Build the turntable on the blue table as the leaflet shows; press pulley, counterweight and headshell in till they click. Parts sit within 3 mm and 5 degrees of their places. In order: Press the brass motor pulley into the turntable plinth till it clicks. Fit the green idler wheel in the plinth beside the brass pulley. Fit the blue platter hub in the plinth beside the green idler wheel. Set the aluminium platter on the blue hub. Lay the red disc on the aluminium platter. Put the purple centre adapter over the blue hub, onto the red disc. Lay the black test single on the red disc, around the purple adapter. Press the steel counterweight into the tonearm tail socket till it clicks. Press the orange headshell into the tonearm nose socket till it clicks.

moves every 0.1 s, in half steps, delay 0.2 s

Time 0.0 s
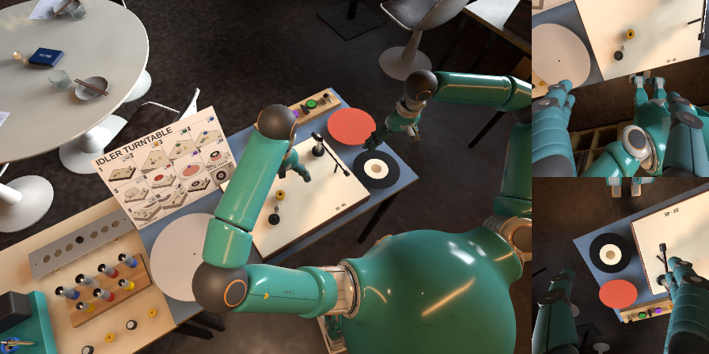C560 R586696395500600501403500477126t500425646i512574647m488574647e659652389 L500671348500600501597500523126t500575645i512426647m488426647e476636281

hold
R500492500e497508506 L500494498
R500476498502500500500e494516515 L502478496502500500500e494486499
R500460496e489508513 L502460496e494470497
R500446496502500502500e489496507 L500448496502500502500e501454494
R502444498e488488501 L502444496e509446491
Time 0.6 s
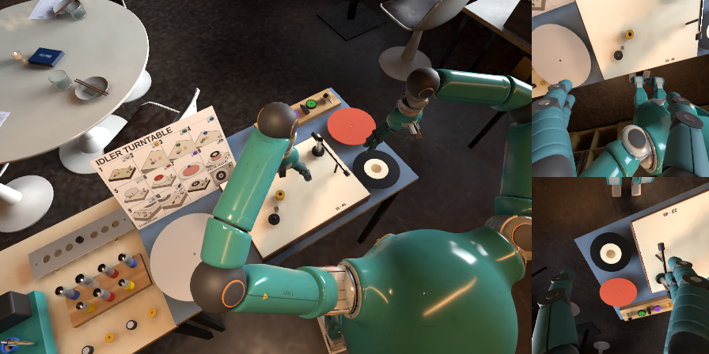C560 R586692395500600502403500477126t500425646i512574647m488574647e658653391 L501667347500600502597500523126t500575645i512426647m488426647e475634281

R502452498e489482495 L502450498e513444488
R500460500e489480493 L500458500e515444486
R500464500e491482489 L500464500e517444486
R500474502e490488487 L498472504e519444488
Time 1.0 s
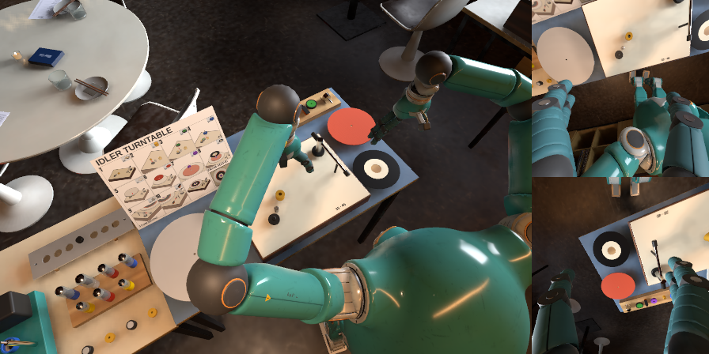C560 R586680394499600503403499477126t500425646i512574647m488574647e656651391 L501655346499600502597500523126t500575645i512426647m488426647e477623279

R498492504498500498500e490500487 L499488508498500498500e517448494
R499508506496500498500e489514495 L499502510
Re494516503 L499508506498500498500
R500508502 L496506502
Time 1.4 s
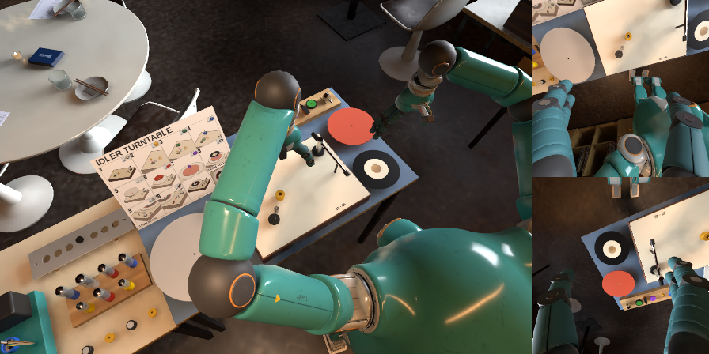C560 R586675394499600502403500477126t500425646i512574647m488574647e654648388 L501650347499600501597500523126t500575645i512426647m488426647e481611277

hold
hold
B500500502
B502502509
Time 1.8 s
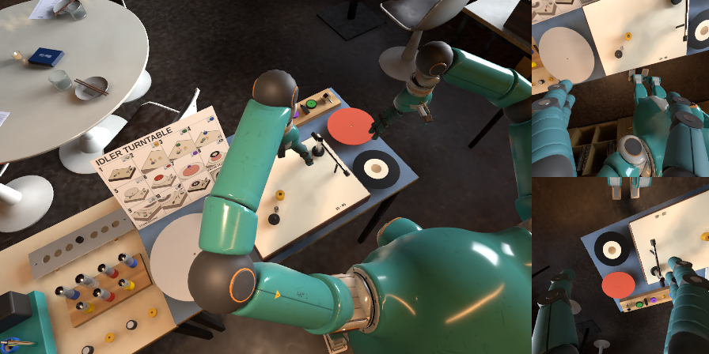C560 R586676395500600501403500477126t500425646i512574647m488574647e653651389 L500651348500600500597500523126t500575645i512426647m488426647e481610278

B504504519
B507507531
B509509542
B511512552
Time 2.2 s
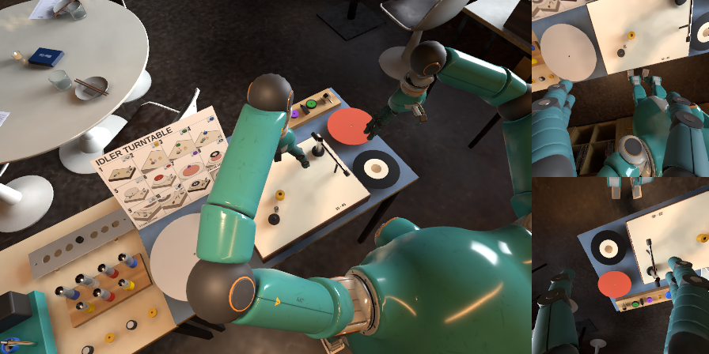C560 R580676396499600501404500473126t500425646i512574647m488574647e650650391 L497651345500600500596500527126t500575645i512426647m488426647e480610275

B513514560
B514515566
B515516571
B515517575
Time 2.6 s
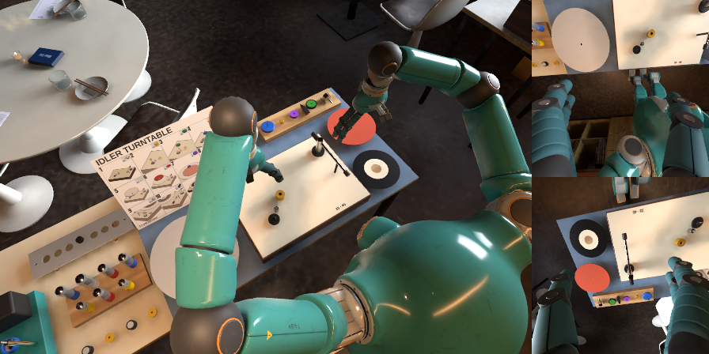C560 R555676396499600501410500457126t500425646i512574647m488574647e627650402 L481651332500600501591500542126t500575645i512426647m488426647e477610261

B515517577
B515517576
B515517574
B515516570
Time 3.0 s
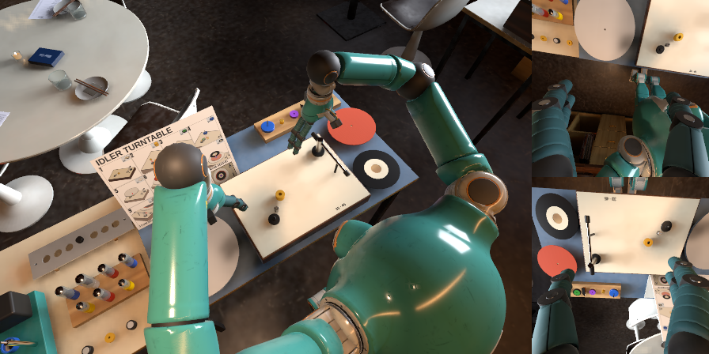C560 R522676389499600500422500437126t500425646i512574647m488574647e590650411 L464651310500600501578500562126t500575645i512426647m488426647e477610240

B514514565
B512513559
B510511550
B508509540
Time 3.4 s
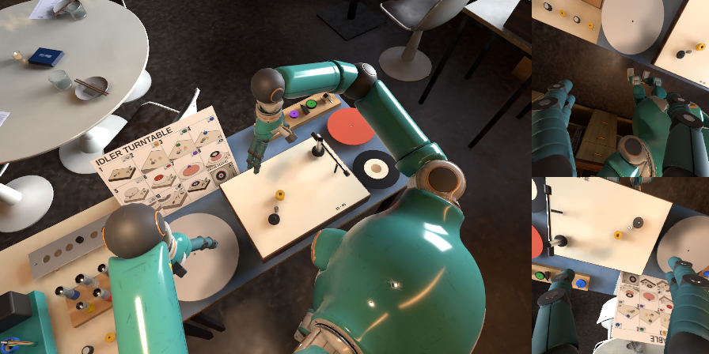C560 R493676376500600500437500422126t500425646i512574647m488574647e554650413 L453651287500600501564500577126t500575645i512426647m488426647e481610221

B506506530
B504504519
hold
hold
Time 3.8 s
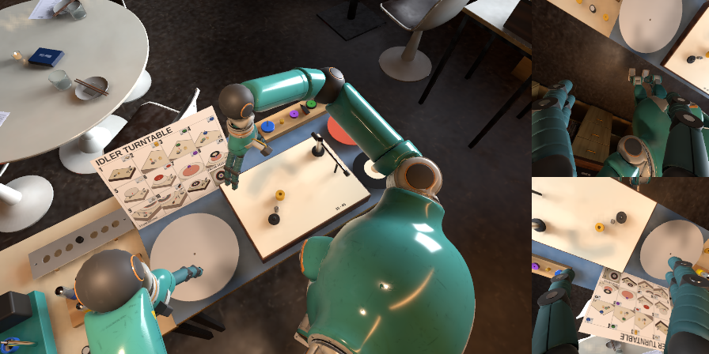C560 R479676367499600500446500416126t500425646i512574647m488574647e533650409 L450651273500600501554500584126t500575645i512426647m488426647e485610210

hold
hold
L500500500
hold
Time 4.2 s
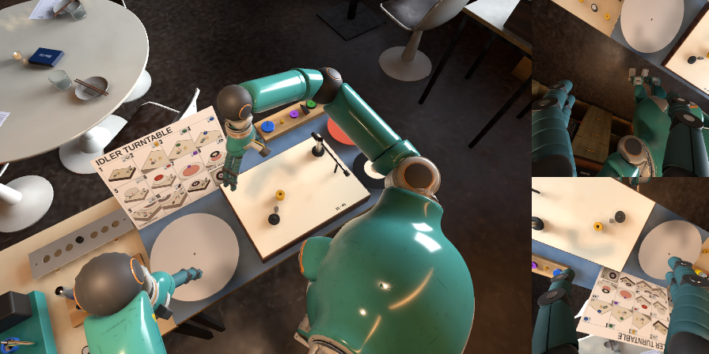C560 R479676366499600500447500415126t500425646i512574647m488574647e532650409 L450651273500600500554500584126t500575645i512426647m488426647e486610209

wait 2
R500500500 L500500500
R498500500500500502500
R492500499500500504500
R488500499501500508500e504492502
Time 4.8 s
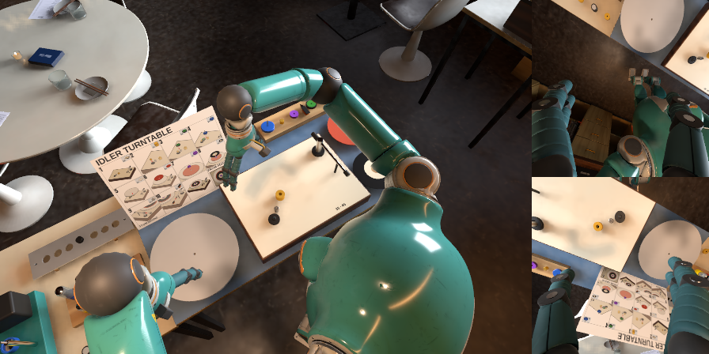C560 R479676366499600500447500415126t500425646i512574647m488574647e531650409 L450651273500600500554500584126t500575645i512426647m488426647e486610209

R484500500501500510500e508488503
R480498500502500514500e508488503
R474496501502500518500e510488503
R468496502502500520500e513486505
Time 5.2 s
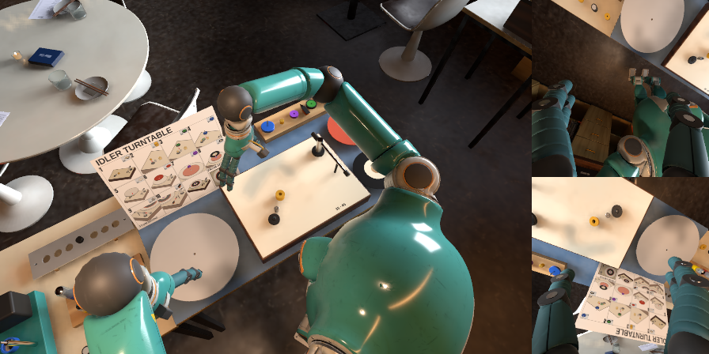C560 R476676366494600501447497415126t500425646i512574647m488574647e532649409 L450651273500600500554500584126t500575645i512426647m488426647e486610209

R464494502503498524500e515480504
R460492503503496528500e517482506
R458486505505494530500e519478506
R456484505506492532500e521476506
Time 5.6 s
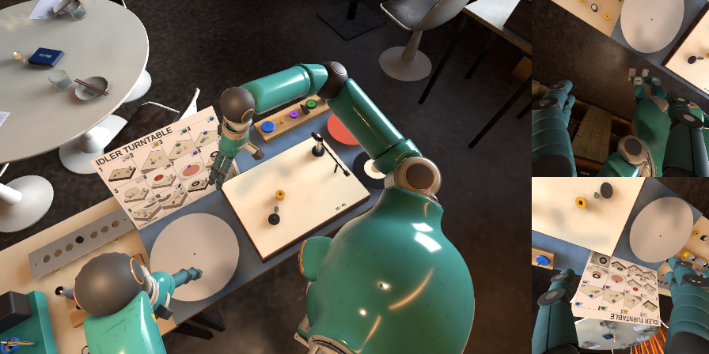C560 R469676367479598503448491415126t500425646i512574647m488574647e535646410 L450651273500600500554500584126t500575645i512426647m488426647e486610209

R452480505506492536500e523478507
R450470506508490537500e525474505
R453468507510486537500e525476505
R454462505511482539500e531474507
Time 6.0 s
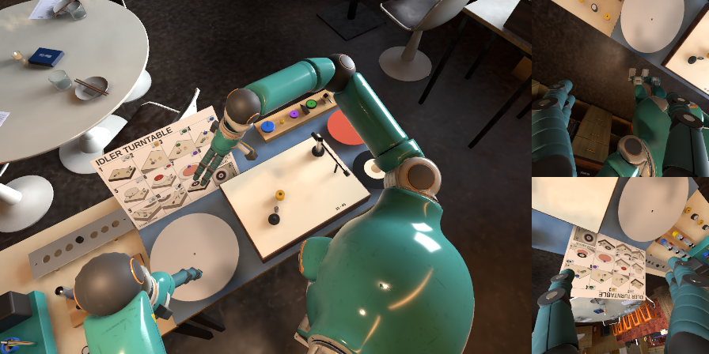C560 R458671368456589505456483412126t500425646i512574647m488574647e539641411 L450651273500600500554500584126t500575645i512426647m488426647e486610209

R458458503511480541500e535474508
R464452500513476543500e537474508
R471450495515474543500e537478508
R477446489517470542500e539472504
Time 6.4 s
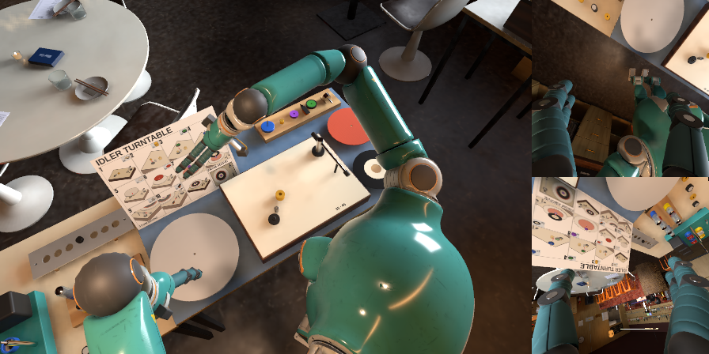C560 R448663369431572505473481406126t500425646i512574647m488574647e545635412 L450651273500600501554500584126t500575645i512426647m488426647e486610209

R486446483519466540500e541474503
R497452478520464538500e543480507
R509446471521462540500e547476505
R520462467520460536500e543484505
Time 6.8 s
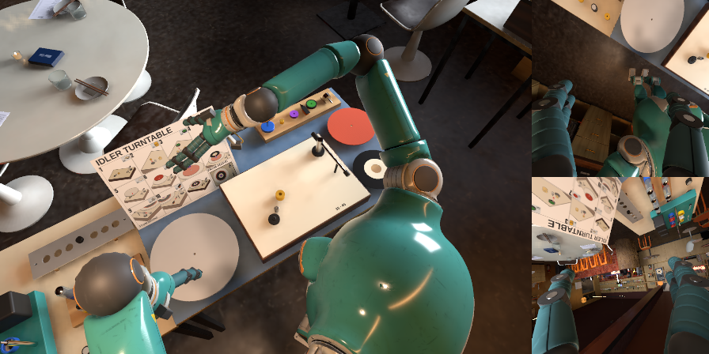C560 R442651366412548495500490401126t500425646i512574647m488574647e554630413 L450651273500600500554500584126t500575645i512426647m488426647e486610209

R532460460522456534500e547484507
R543470457522454532500e547486505 Le500502500
R550480460520454532500e543496507
R543488473516454530500
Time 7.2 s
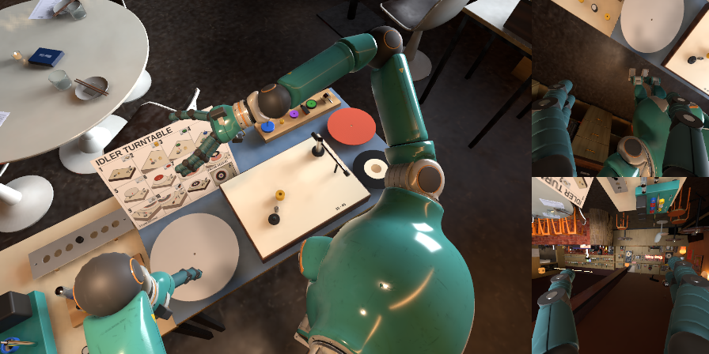C560 R446640358407525473531511406126t500425646i512574647m488574647e564625414 L450651273500600501554500584126t500575645i512426647m488426647e486609209

R537482488512454531500
R531496505509458525500e512532521
R530500515508464517500e510534521
R529508521509470507500e512524515
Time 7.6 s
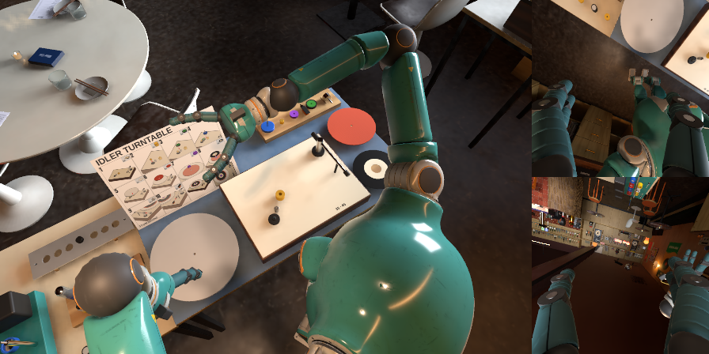C560 R456636351418509444556533424126t500425646i512574647m488574647e571626416 L450651273500600501554500584126t500575645i512426647m488426647e486610209

R531518527512474499500e511518511
R532538535517476490500e510522513
R533550543522480483500e512520513
R532564555526486477500e513516511
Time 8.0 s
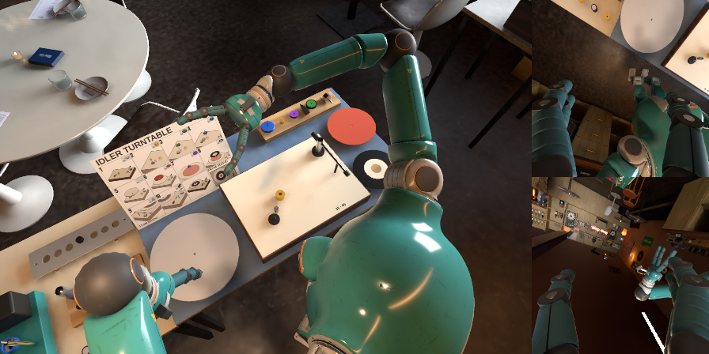C560 R463638355432509427569542441126t500425646i512574647m488574647e574632420 L450651273500600500554500584126t500575645i512426647m488426647e486610209

R531572563527492473500e513514511
R533578573529498469500e513514509
R534580583530502464500e513514509
R535582593532508462500e509514507
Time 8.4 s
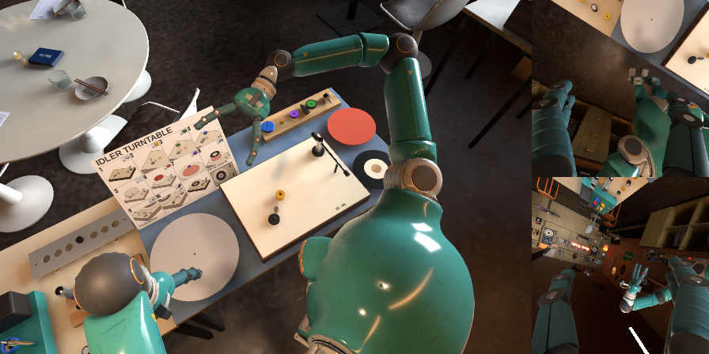C560 R471652367444533424582539457126t500425646i512574647m488574647e577636422 L450651273500600500554500584126t500575645i512426647m488426647e486610209

R537578598532514460500e511514505 Le498500500
R542572602532518460500e510510503
R546564603530520460500e513508505
R548562605528524461500e509514505 Le502496502
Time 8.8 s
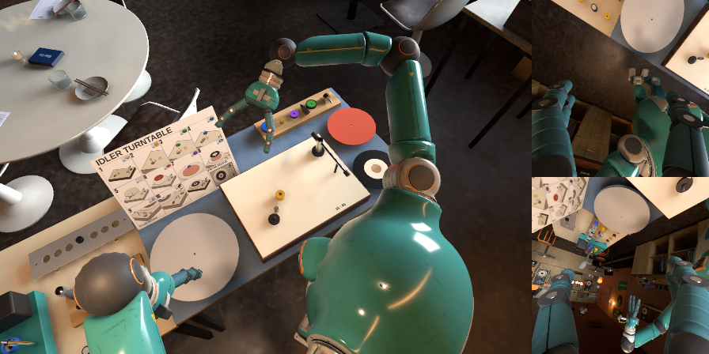C560 R479671387454564438588523459126t500425646i512574647m488574647e580640423 L450651273500600500554500584126t500575645i512426647m488426647e485611209

R550552603528526463500e510510503
R552542599528528465500e510506501
R553540593524528467500e508512503
R552528585523528471500e510510503
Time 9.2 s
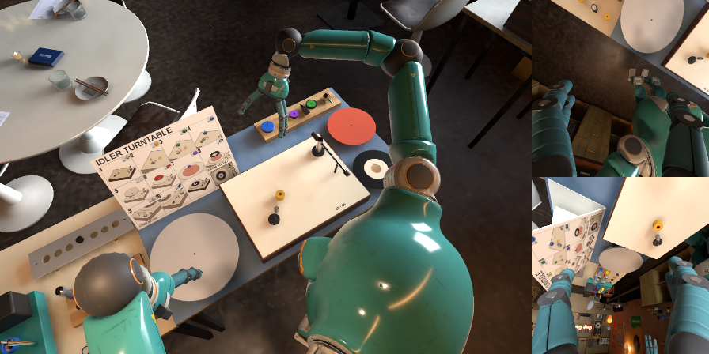C560 R490684411467586461584508446126t500425646i512574647m488574647e583642424 L450651273499600501554500584126t500575645i512426647m488426647e486610209

R551520577521528473500e506506501
R550516569519526476500e504506502
R547512561518524478500
R542510552516522480500
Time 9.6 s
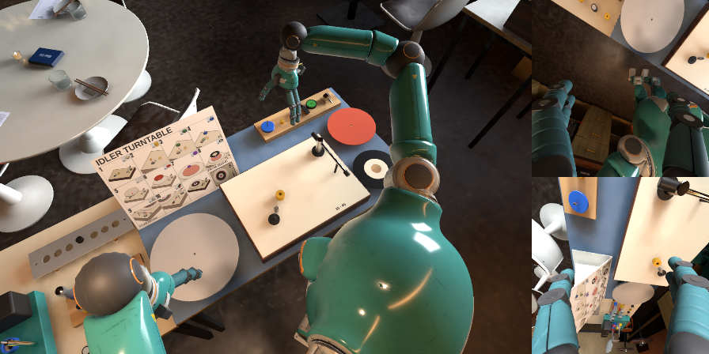C560 R502692431482597482571500430126t500425646i512574647m488574647e585644425 L450651273500600500554500584126t500575645i512426647m488426647e486611209

R535506542514518484500
R530502535511516487500
R523502526509512491500
R516502518507508493500
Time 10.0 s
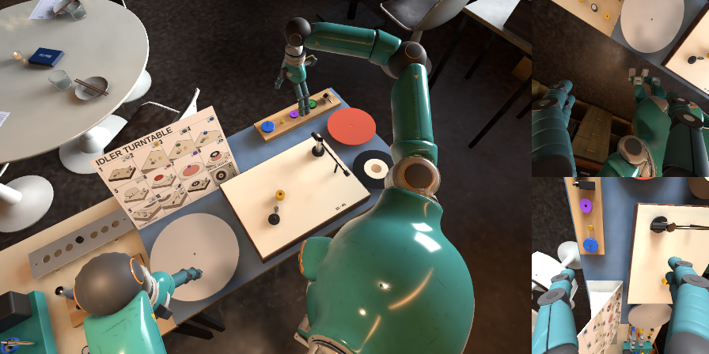C560 R512694443495600495558499418126t500425646i512574647m488574647e586645425 L450651273500600500554500584126t500575645i512426647m488426647e486610209

R509502509
R502500504
hold
hold
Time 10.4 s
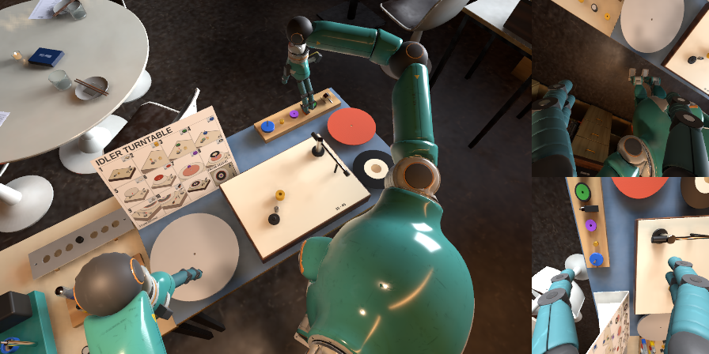C560 R516694447500600500552500415126t500425646i512574647m488574647e587644425 L450651273500600500554500584126t500575645i512426647m488426647e486610209

R500500498
hold
L498500498
L495502494504498500500
L491504489510494499500
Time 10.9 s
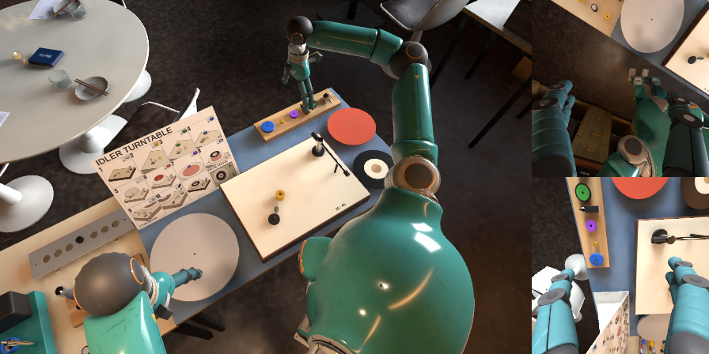C560 R516694447500600500552500415126t500425646i512574647m488574647e587644425 L450651273500600500554500584126t500575645i512426647m488426647e486610209

L484504484514492500500e499518470
Re498506502 L480508482518490500500e500524464
L478512480522490497500e495534458
L472520483526488495500e487546453
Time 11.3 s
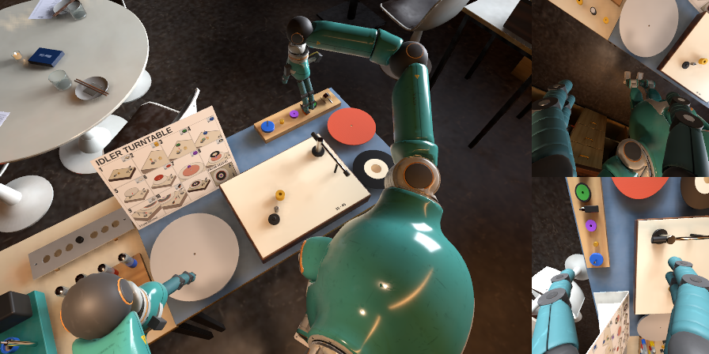C560 R516694447500600500552500415126t500425646i512574647m488574647e587644424 L447652270500600509550493586126t500575645i512426647m488426647e485613205

L470524487528488495500e482554452
L471530493529490493500e477560456
L472538505531492488500e469568461
L474542521533496488500e460574470
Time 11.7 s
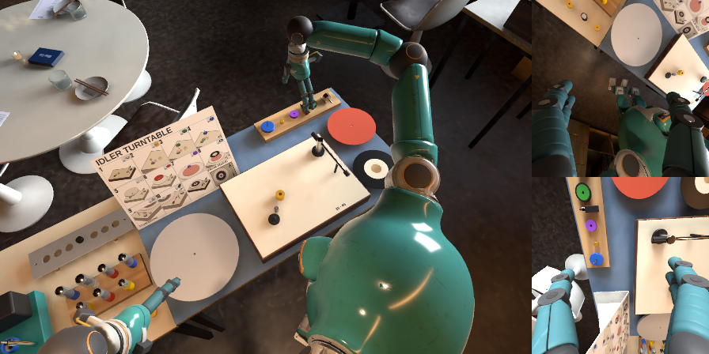C560 R516694447500600500552500415126t500425646i512574647m488574647e587645425 L441656267502596529541473587126t500575645i512426647m488426647e483623195

L478544537531498486500e454578481
L486546554530502484500e445578496
L494546571528506485500e441576509
L506542584524510485500e438568523
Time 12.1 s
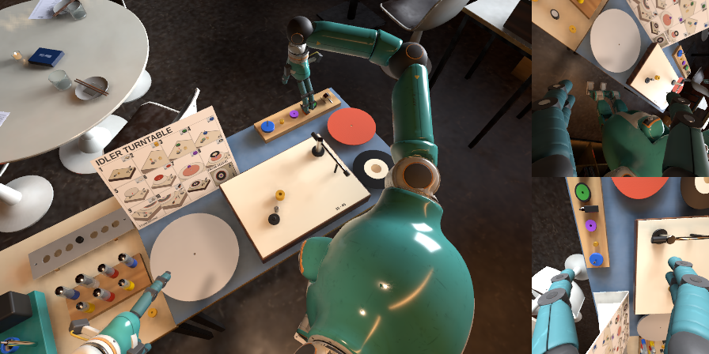C560 R516694447500600500552500415126t500425646i512574647m488574647e587645425 L436666274511585551535449579126t500575645i512426647m488426647e474639188

L519536596520514484500e434560540
L530534603518516484500e437552549
L542526604515518488500e442540557
L552522601511520491500e447528562
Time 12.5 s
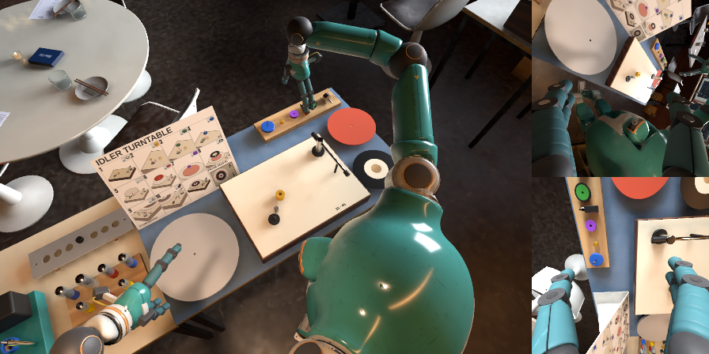C560 R516694447500600500552500415126t500425646i512574647m488574647e587645425 L439675293526573563533432565126t500575645i512426647m488426647e460655193

L557520594509520491500e451520568
L560516586505518493500e459512565
L561510574504516496500e467504562
L557512560502516498500e474500555
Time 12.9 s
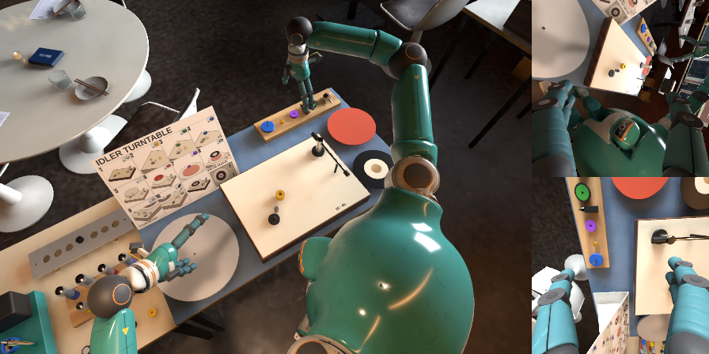C560 R516694447500600500552500415126t500425646i512574647m488574647e587645425 L451679315541565563537424554126t500575645i512426647m488426647e448662208

L550508547500514500500e481496548
L540508536500510500500e486496538
L529508525500508498500e491496527
L516504514
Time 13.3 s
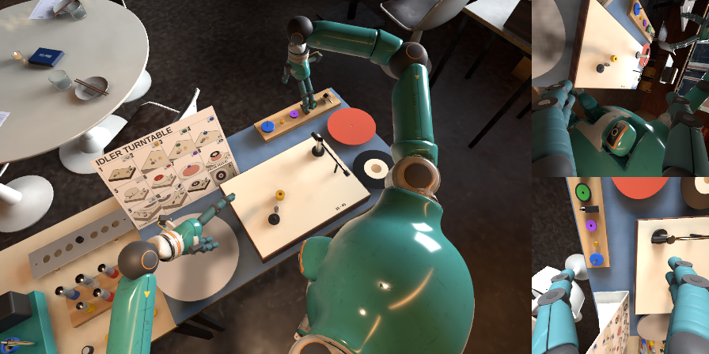C560 R516694447500600500552500415126t500425646i512574647m488574647e587645425 L464681328549565559542424549126t500575645i512426647m488426647e442662221

L505498506
L502502500
hold
hold
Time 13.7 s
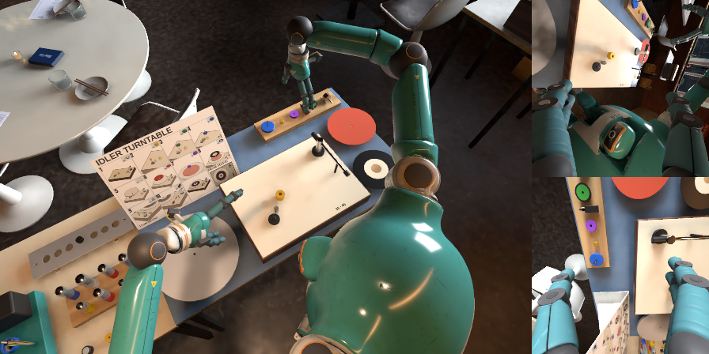C560 R516694447500600500552500415126t500425646i512574647m488574647e587645425 L467682331551564557542423548126t500575645i512426647m488426647e441661225

R495518509t500503500i500497500m500497500 L500522500t500497500i500504500m500504500
R488538517t500512500i500488500m500488500 L500548500t500488500i500512500m500512500
R483560526 L500566500t500488500i500512500m500512500
R477572531t500510499i500489499m500489499 L498574500t500489500i500511500m500511500
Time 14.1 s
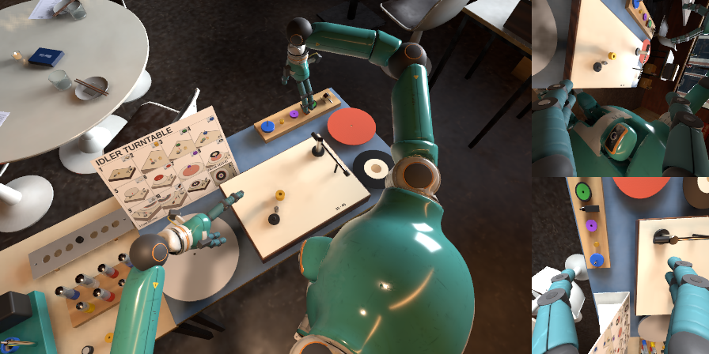C560 R516697449500600500552500415126t500427646i512572647m488572647e586646425 L467686330551564557543423548126t500573646i512428647m488428647e441662224

R476582535500502500500t500507499i500490499m500490499 L498566500t500493500i500511500m500511500
R476584537t500506500i500489500m500489500 L500548500t500494500i500511500m500511500
R476584537t500506500i500488500m500488500 L500526500500500502500t500495500i500511500m500511500
R476584537t500506500i500487500m500487500 Lt500494500i500511500m500511500
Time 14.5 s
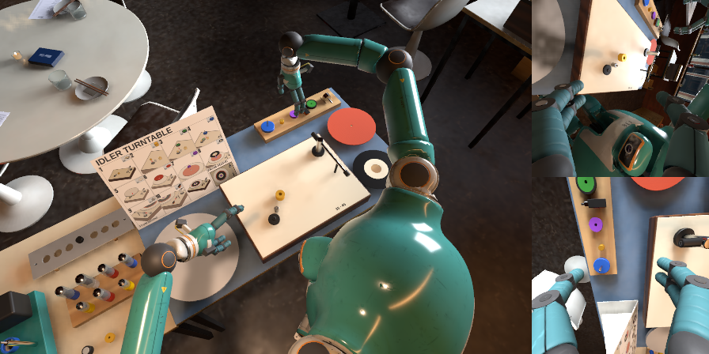C560 R510713456500600499552499414100t500440645i512557646m488557646e580651427 L467700331551564557542423548099t500560646i512443647m488443647e441669223

R476580535t500507500i500488500m500488500 Lt500493500i500511500m500511500
R477574531t500508500i500488500m500488500 Lt500492500i500511500m500511500
R483558524502500500500t500509500i500488500m500488500 Lt500491500i500505500m500505500
R488540517t500509500i500495500m500495500 Lt500491500i500505500m500505500
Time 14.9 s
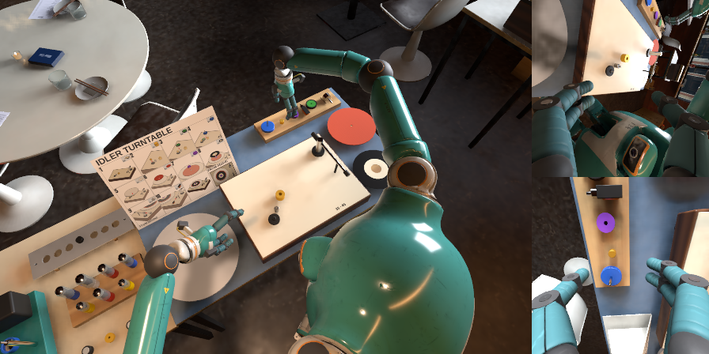C560 R505731464500600499551499414078t500447646i512543646m488543646e570661427 L467702331551565557543424548079t500553646i512456647m488456647e441670223

R495518509t500509500i500495500m500495500 Lt500491500
Rt500509500i500497500m500497500 Lt500501500i500501500m500501500
R500500500t500503500i500499500m500499500 Lt500492499i500510499m500510499
Rt500510499i500491499m500491499 Lt500497500i500501500m500501500
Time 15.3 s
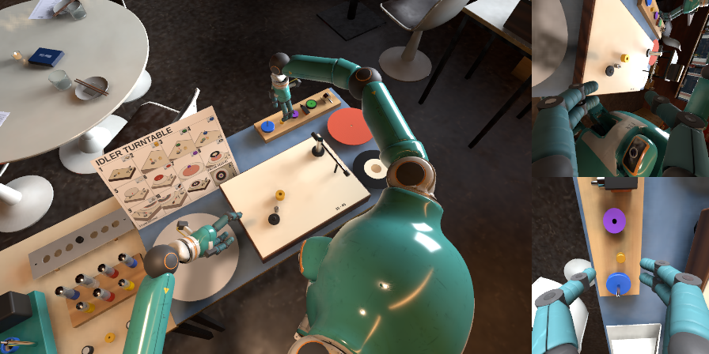C560 R503739467500600500552500414060t500458646i512534647m488534647e564667427 L467702331551565557543424548063t500542646i512462647m488462647e441670223

Rt500504500i500499500m500499500
Rt500505500 Lt500499500
R500502500t500503500i500497500m500497500 Li500498500m500498500
R500520502t500505500
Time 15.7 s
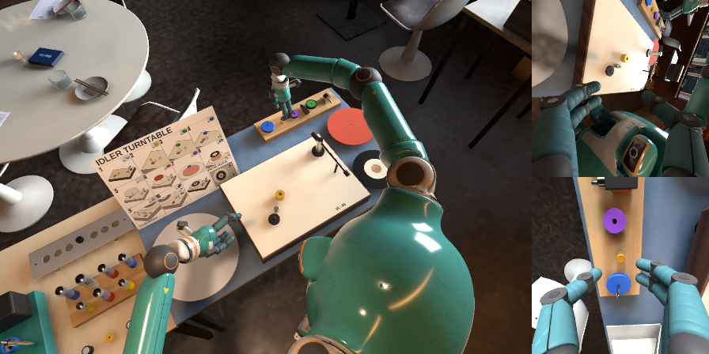C560 R503739467500600500552500414047t500465645i512530646m488530646e564667427 L467702331551565557543424548058t500539646i512464647m488464647e441670223

R500542504t500505500
R502554502t500505500i500495500m500495500
R502552502t500505500i500496500m500496500
R500536500t500505500i500496500m500496500
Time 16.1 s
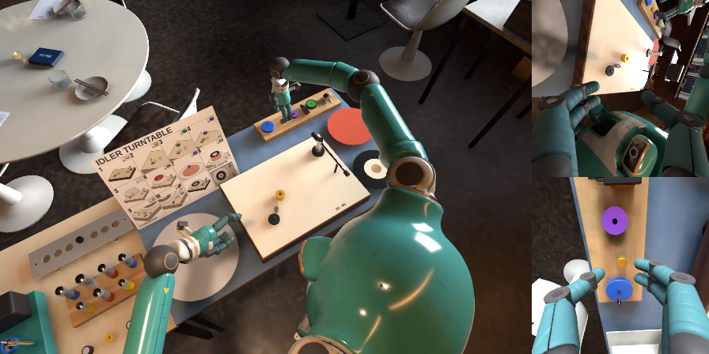C560 R503745467500600500551500414040t500470645i512527646m488527646e563669427 L467702331551565557543424548058t500539646i512463647m488463647e441670223

R500518500t500505500i500496500m500496500
R500506500t500505500i500496500m500496500
Rt500505500i500496500m500496500
Rt500505500i500496500m500496500
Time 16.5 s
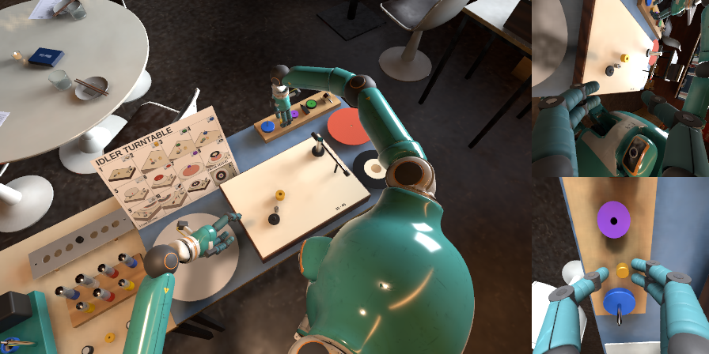C560 R503752468500600500551500414029t500476645i512522646m488522646e562673426 L467702331551565557543424548058t500539646i512463647m488463647e441670223

Rt500504500i500496500m500496500
Rt500504500i500496500m500496500
Rt500504500i500496500m500496500
Rt500504500i500496500m500496500
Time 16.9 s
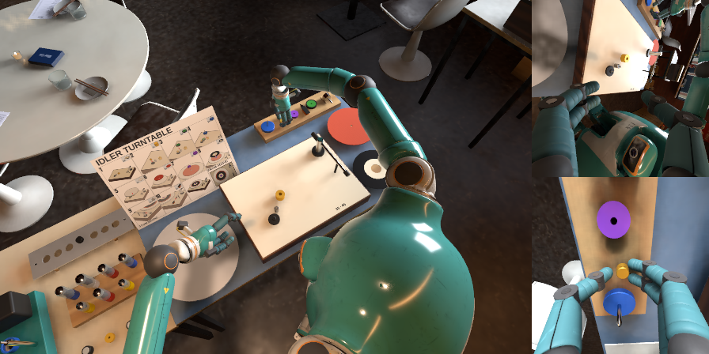C560 R503752468500600500551500414019t500481645i512518646m488518646e562673426 L467702331551565557543424548058t500539646i512463647m488463647e441670223

Rt500504500i500496500m500496500
Rt500504500i500496500m500496500
Rt500499500i500498500m500496500
Rt500501500i500499500m500499500
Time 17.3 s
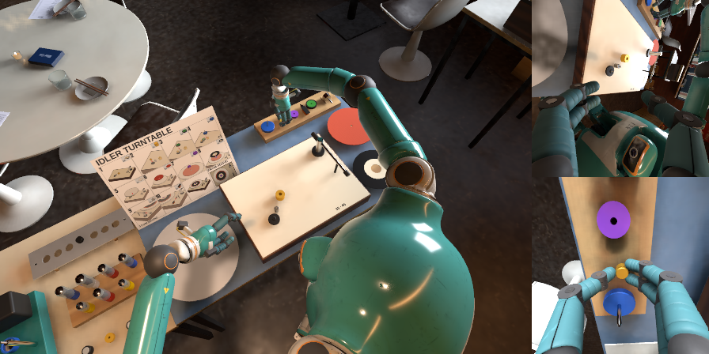C560 R503752468500600500551500414012t500485645i512514647m488514646e562673426 L467702331551565557543424548058t500539646i512463647m488463647e441670223

Rt500509496i500494497m500495497
R500502500t500518492i500488495m500490495
Rt500519491i500486494m500488494
Rm500488495
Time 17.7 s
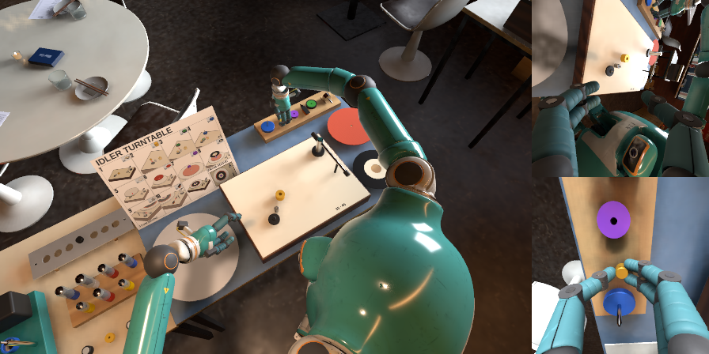C560 R503752468500600500551500414009t500487645i512513646m488512646e562673426 L467702331551565557543424548058t500539646i512463647m488463647e441670223

Ri500486494m500488495
R500496500i500485494m500487495
R500478500t500517492
R500456496
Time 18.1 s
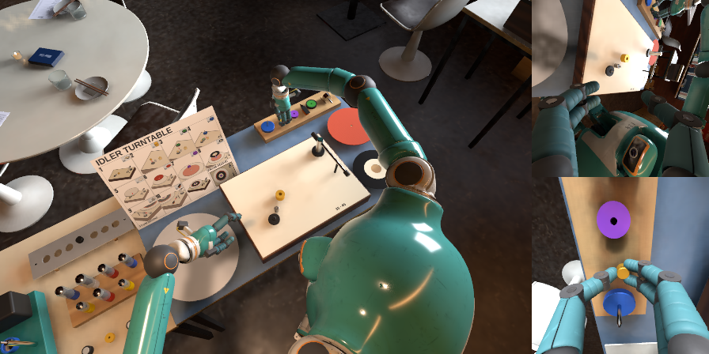C560 R503752468500600500551500414006t500489644i512513646m488511645e562673426 L467702331551565557543424548058t500539646i512463647m488463647e441670223

R497444472500494500500
R496442444500488500500i500484493e533450506
R495452420500484500500
R495464408498482500500t500518491m500487494
